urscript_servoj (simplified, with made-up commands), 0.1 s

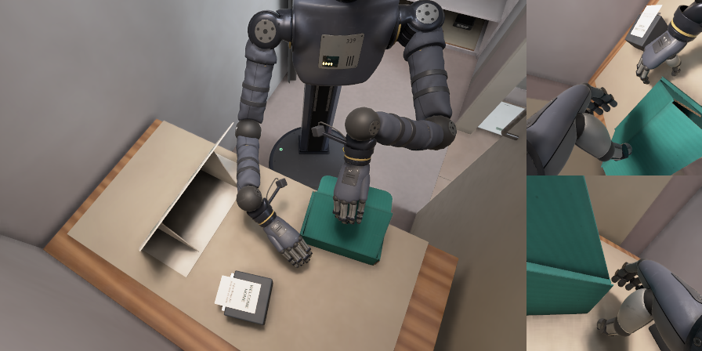R joints 33 13 -10 80 57 -64 -39, 659 -125 872, 23 32 -92, 66 64 39, 66, tips 15 6 124, 21 87 125, 4 88 126, -12 88 122, -28 90 109. L joints 70 7 -53 93 32 -105 28, 583 -2 1049, 8 26 -96, -92 40 4, 67, tips 15 -6 124, 21 -87 126, 4 -87 125, -12 -88 122, -28 -90 109. Torso joints 678. Base. Camera 884 -162 1782, -46 -8 -89, -4 100 -7
right: servoj([0.5738, 0.2332, -0.1704, 1.3919, 0.9898, -1.1137, -0.6724])
right: rq_move(79)
right: set_thumb([0.015, 0.006, 0.124])
right: set_index([0.021, 0.087, 0.125])
right: set_middle([0.004, 0.088, 0.126])
right: set_ring([-0.012, 0.088, 0.122])
right: set_little([-0.028, 0.090, 0.109])
left: servoj([1.2262, 0.1172, -0.9207, 1.6252, 0.5538, -1.8384, 0.4912])
left: rq_move(78)
left: set_thumb([0.015, -0.006, 0.124])
left: set_index([0.021, -0.087, 0.126])
left: set_middle([0.004, -0.087, 0.125])
left: set_ring([-0.012, -0.088, 0.122])
left: set_little([-0.028, -0.090, 0.109])
set_torso([0.678])
set_base([0.000, 0.000, 0.0000])

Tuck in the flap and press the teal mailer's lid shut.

right: set_ring([-0.013, 0.088, 0.122])
left: servoj([1.2769, 0.0817, -0.9817, 1.5616, 0.5812, -1.8684, 0.6027])
left: set_index([0.022, -0.087, 0.126])
left: set_little([-0.028, -0.089, 0.109])
set_base([0.000, 0.000, -0.0004])
